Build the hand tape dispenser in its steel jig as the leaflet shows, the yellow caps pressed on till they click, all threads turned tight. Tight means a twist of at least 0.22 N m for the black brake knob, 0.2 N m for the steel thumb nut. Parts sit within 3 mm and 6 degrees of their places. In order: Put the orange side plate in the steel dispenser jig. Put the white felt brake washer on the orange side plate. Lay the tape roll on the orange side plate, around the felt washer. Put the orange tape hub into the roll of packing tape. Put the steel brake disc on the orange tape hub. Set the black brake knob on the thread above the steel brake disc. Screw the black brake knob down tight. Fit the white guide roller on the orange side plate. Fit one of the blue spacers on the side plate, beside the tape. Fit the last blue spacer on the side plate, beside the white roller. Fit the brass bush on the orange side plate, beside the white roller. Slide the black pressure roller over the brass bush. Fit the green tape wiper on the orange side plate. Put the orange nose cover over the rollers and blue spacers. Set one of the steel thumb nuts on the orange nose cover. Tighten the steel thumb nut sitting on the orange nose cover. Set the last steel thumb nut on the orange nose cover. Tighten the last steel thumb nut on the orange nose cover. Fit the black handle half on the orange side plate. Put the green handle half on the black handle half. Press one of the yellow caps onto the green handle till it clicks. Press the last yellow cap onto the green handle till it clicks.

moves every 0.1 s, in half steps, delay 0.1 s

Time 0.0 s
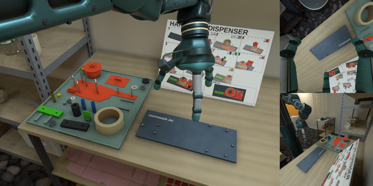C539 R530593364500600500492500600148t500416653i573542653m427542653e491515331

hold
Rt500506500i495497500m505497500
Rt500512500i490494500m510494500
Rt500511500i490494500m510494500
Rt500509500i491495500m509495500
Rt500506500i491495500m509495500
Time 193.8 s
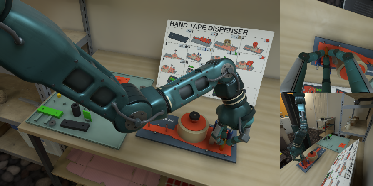C539 R566639362500600502418499558011t500485653i513507652m489506653e492585341

Rt500496500i503502500m497502500
Rt500497500i502501500m496503500
hold
hold
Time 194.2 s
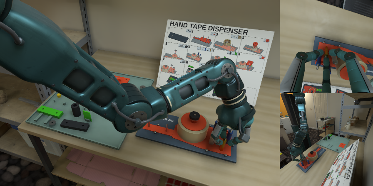C539 R566638362500600502418499558018t500482652i515509652m485508652e492584341

Ri501501500
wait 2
R496484501t500493500i506503500m494503500
R491468503t500489500i509505500m491505500
R480450508500496500500
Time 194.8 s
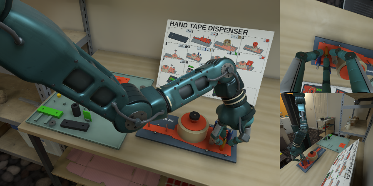C539 R565637362501600502418499558022t500480652i517510652m483510652e492585341

R466440516500492500500i505503501
R443436533500488500500
R421442545499482501500
R403462552499476501500
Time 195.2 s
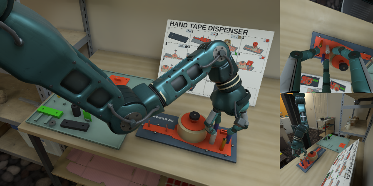C539 R558625365501600502415500553041t500471652i525514652m475514652e488587342

R390486556499474501500t500500501
R384498556499472501500
R383500551499468501500
R380502546499468501500
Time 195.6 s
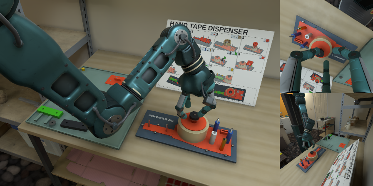C539 R536620377501600501407501537041t500471653i525515653m475514652e475592343

R379502541499466501500
R378502537500464503500
R378502534501462501500
R376502533501460501500
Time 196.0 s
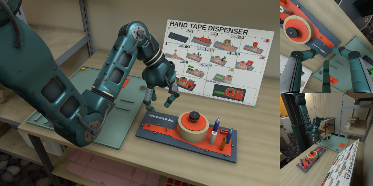C539 R510620386501600501401501512041t500471653i525515653m475514652e462596339

R375502531500458503500
R376502530499458501500
R378500531499456501500
R376500533500454503500
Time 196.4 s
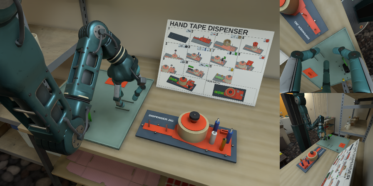C539 R484620392501600501402502482041t500471653i525515653m475514652e453598334

R376502533500452503500
R376502533500452503500
R378502534500454503500
R389512535500460503500
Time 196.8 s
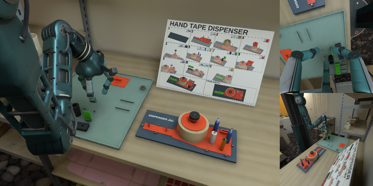C539 R458620399501600500413501450041t500471653i525515653m475514652e447598334

R406526529500468503500
R436544523500480503500
R466556516501488501500
R486550508
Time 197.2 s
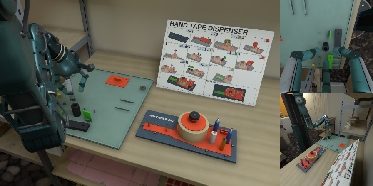C539 R438625405500600500427500431041t500471653i525515653m475514652e443597337

R497536503
R501522501
R500512500
R500506500500500500500
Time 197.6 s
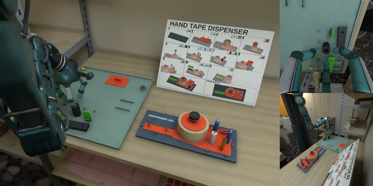C539 R436634406500600500429500430041t500471653i525515653m475514652e444598334

R500502500
hold
hold
R501510499
R501520499
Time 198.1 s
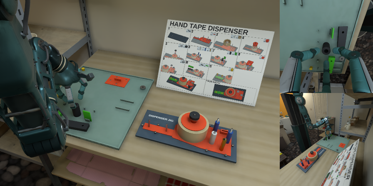C539 R436634406500600500429500430041t500471653i525515653m475514652e444598334

R501526499
R501526501
R501522501
R500516500
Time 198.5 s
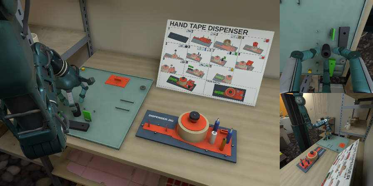C539 R437640406500600500429500430041t500471653i525515653m475514652e444598333

hold
hold
R500500500
hold
Rt500504500i497498500m502499500
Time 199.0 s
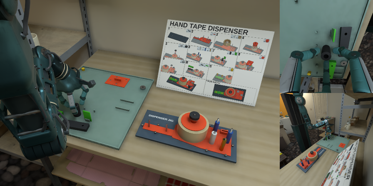C539 R437641406500600500429500430041t500471653i525515653m475514652e444598332

Rt500506500i495497500m504498500
Rt500506500
Rt500506500i495497500m504498500
Rt500506500i495497500m504498500
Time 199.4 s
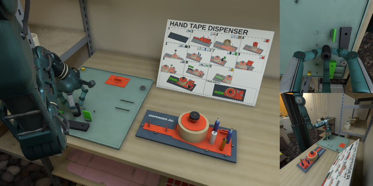C539 R437641406500600500429500430032t500477653i521512653m478513652e444598332

Rt500506500i495497500m504498500
Rt500501499i499499499m504498500
Rt500506497i493496496m506497497
Rt500516492i480489489m518490490
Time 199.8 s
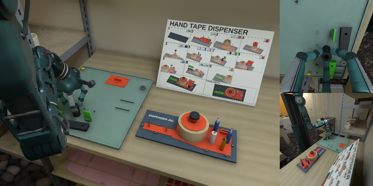C539 R437641406500600500429500430026t500480653i519511653m481511653e444598332

Rt500525487i471483481m527484482
R500498500t500520490i476486485m522487486
R500484500i477487486
R501468499m523487486
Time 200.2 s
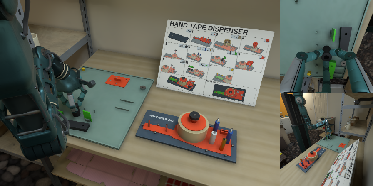C539 R437641406500600500429500430022t500482652i517510652m482511652e444598332

R507448493500502500500
R514432483500504500500
R535424470500512500500t500520490i476486485m524486485
R556426454499518501500t500522488i473485482m527484482
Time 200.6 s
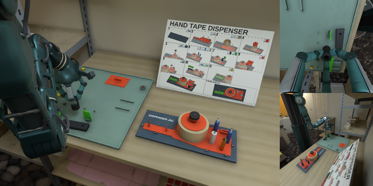C539 R439629403500600501427501431022t500482652i517510652m482511652e444598333

R578452439497528500500t500524486i470483479m530483479
R596480430499538499500t500525485i469482478m531482478
R605496427499544499500
R607500430499548499500
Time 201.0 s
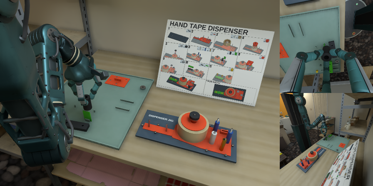C539 R456620390500600501413500450021t500483652i516509652m482511652e448599328

R610500441499552499500
R617502451499556499500
R622502466499554499500
R625502477499550499500
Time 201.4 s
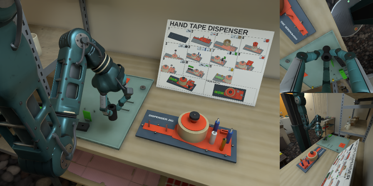C539 R480620378499600501401499486021t500483652i516509652m482511652e450599322

R628502483499546499500
R629500487497542497500
R629500487497538497500
R628500486499534499500
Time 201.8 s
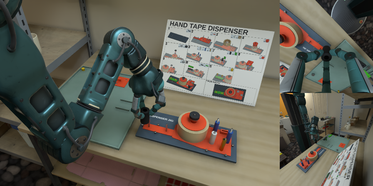C539 R507620375499600500402499518021t500483652i516509652m482511652e457598331

R626500481500532497500
R626500476500530497500
R625502471500528497500
R622500469500524497500
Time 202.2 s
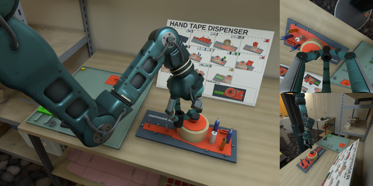C539 R536620370499600501409499542021t500483652i516509652m482511652e475593340

R614500468499522499500
R604500470499520499500i469483478m532482477
R585500473500516497500
R568500479500512497500i469484479
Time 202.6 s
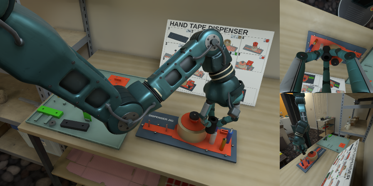C539 R556620364499600500416499554021t500483652i516509652m482511652e487587342

R550504485t500525486i469484479
R531506492500504497500i469484479
R514506497t500522488i472485482m529483480
R504506499t500517491i477489487m523486485
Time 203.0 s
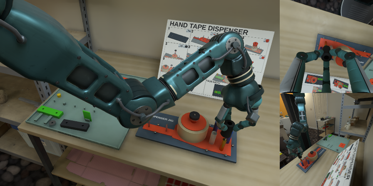C539 R565621361500600500418500558021t500483652i516509652m482511652e495582342

Ri477489487
R500502500i477489487
Ri477489486
Ri477489486
Ri477489487
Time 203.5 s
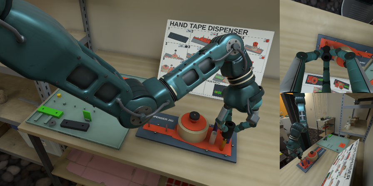C539 R566622361500600500419500558022t500482652i516509652m482511652e495582342

Ri477489487
Ri477489487
R500500494507500502500i477489487
R500502489516500502500i477489487
R500506489517500500500i477489487
R500508492513500499500i477489487
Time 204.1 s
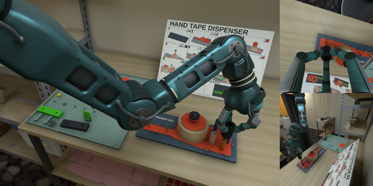C539 R566622360500600506419496558022t500482652i516510652m482511652e495583340

R500508494508500500500i477489487
R500512497i477489487
R500514500503500500500i477489487
R499512499504500501500i477489487
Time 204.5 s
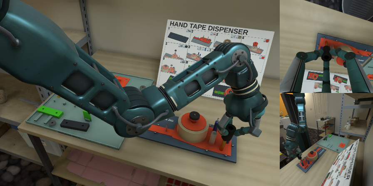C539 R566624359500599512419492557022t500482652i516510652m482511652e494585338

R500510494507500502500i477489487m524486485
R500508492508500500500i477489487
R500506494i477489487
R500506500503500500500i477489487
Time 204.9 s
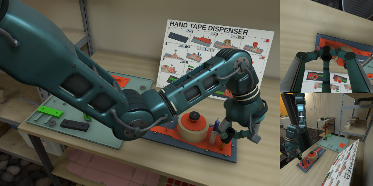C539 R566627358499598517419489557022t500482652i516510652m482511652e493586335

R500506503i477489487
R499504504i477489487
R500502506497500500500i477489487
R498500507493500498500i477490487
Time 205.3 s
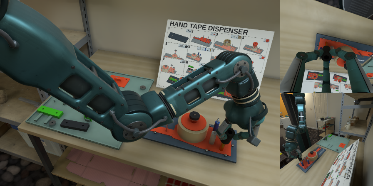C539 R566628359499598518419488557022t500482652i516510652m482511652e493586335

R500500508487500498500i477490487
R500502508482500498500i477490487
R500504508479500498500i477490487
R500508508482500498500t499517492i477490487
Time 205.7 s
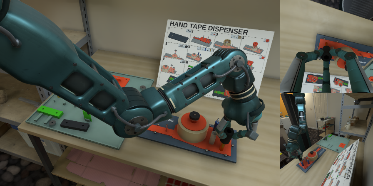C539 R566628360500600509418494558022t500482652i517510652m482511652e493585338

R499510504489500500500i477490487
R499510501i477490487
R500510500t499518491i477490487
R500512500t499518491i477490487
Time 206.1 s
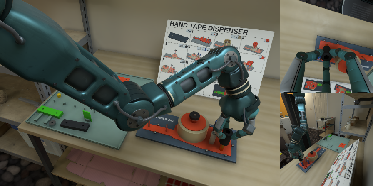C539 R566630361500600500418500558022t500482652i516510652m482511652e493584341

R500512500t499518491i477490487
R500512500i477490487
R500512500i477490487
R500510500i477490487
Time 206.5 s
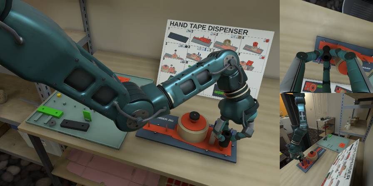C539 R566633361500600500418500558022t500482652i516510652m482511652e493584341

R499510499t499518491i477490487
R499512499t499518491i477490487
R500512500t499518491i477490487
R500512500t499518491i477490487
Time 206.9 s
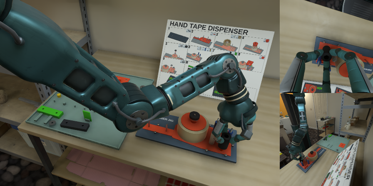C539 R566635361500600501418500558022t500482652i516510652m482511652e493584341

R500510500t499518491i477490487
R499512501t499518491i477490487
R499512501t499518491i477490487
R500510500t499518491i477490487m524486484
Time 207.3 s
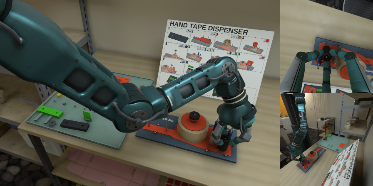C539 R566638361500600501418500558022t500482652i516510652m482511652e493584341

R500510500t499518491i476490487
Rt499518491i476490487
Rt499518491i476490487
Ri476490487
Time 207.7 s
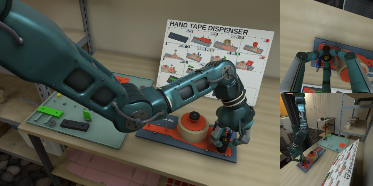C539 R566640361500600501418500558022t500482652i516510652m482511652e492584341

Ri476490487
Rt499513494i482493491m519489489
Rt500505498i494497497m507496497
Rt500499500i501500500m499500500
Rt500499500
Rt500498500i501501500m499501500
Rt500498500i502501500m499501500
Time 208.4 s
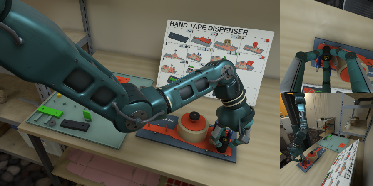C539 R566640361500600501418500558027t500480653i518511653m480512652e492584341

Rt500493500i505503500m495503500
Rt500492500i506504500m493504500
Rm495503500
Rm499501500
hold
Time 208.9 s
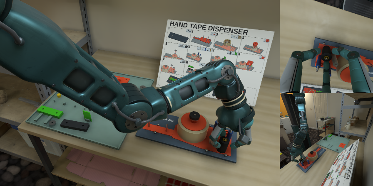C539 R566640361500600501418500558040t500472653i524514653m474515652e492584341

hold
R500484500
R497466500
R483450502500496500500
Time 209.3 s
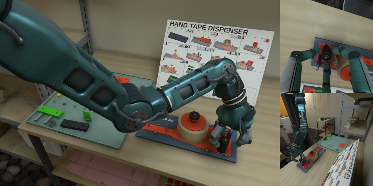C539 R566636361500600501418500558041t500471653i525514653m475515652e492584341

R459444506500492500500
R426448515500484500500
R399462525500478500500
R381482529500472500500
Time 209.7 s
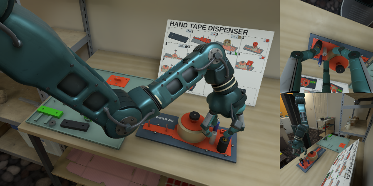C539 R554627363501600501414500551041t500471653i525514653m475515652e486588340

R374496527499468501500
R369500523500464503500
R371502519500460503500
R371502513500458503500
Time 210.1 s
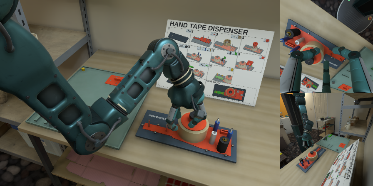C539 R528625368501600501404501529041t500471653i525514653m475515652e468596335

R368502510499454501500
R367502506499450501500
R370502503500446503500
R371502504500438503500
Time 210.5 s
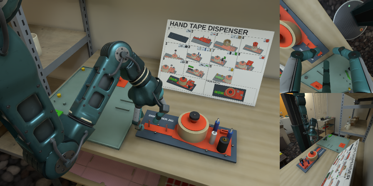C539 R500625370502600500400502495041t500471653i525514653m475515652e452599323

R374500510500430503500
R385500522500426503500
R395502535500424503500
R404502553500424503500
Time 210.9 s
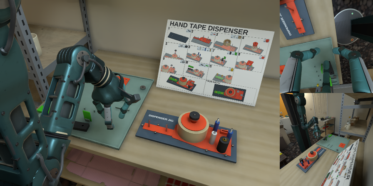C539 R475625373501600500415501447041t500471653i525514653m475515652e446599308

R407502570500426503500
R412502579500434503500
R422506580500444503500
R442520567500460503500
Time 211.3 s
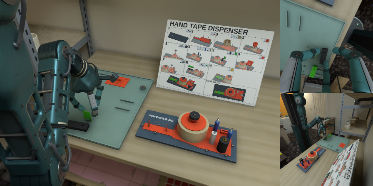C539 R454625389501600499456500410041t500471653i525514653m475515652e449599316

R462534550501474504500
R481538529503488503500
R493534513
R499524501
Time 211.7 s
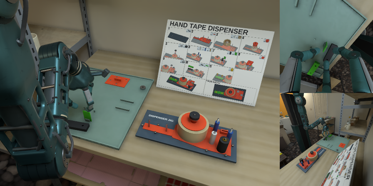C539 R449632396500600500466500406041t500471653i525514653m475515652e449600319

R500512500
R500504500
hold
hold
hold
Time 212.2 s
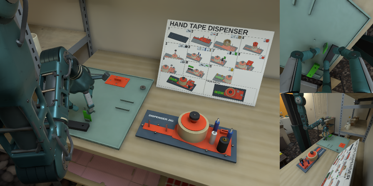C539 R449634396500600500466500406041t500471653i525514653m475515652e449600318

R499508501500496500500t500505500i495497500m503498500
R499518501500494500500
R500526500t500505500m504498500
R500528500t500503500i497498500m504498501
R500524500t500502499i497498498m502499499
